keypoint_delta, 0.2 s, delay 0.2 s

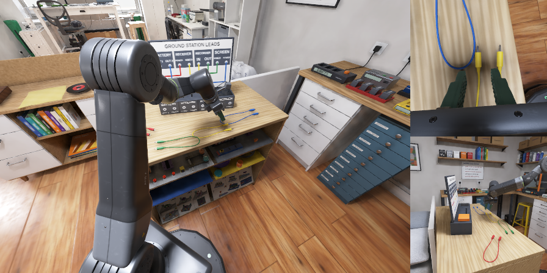R 80 467 611, 41 90 15, 33 0 -94, 34. Base. Head -60 45. Camera 540, 0 71 71, 100 0 0

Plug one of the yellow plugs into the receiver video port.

R501505501500501500500500500 B500500500
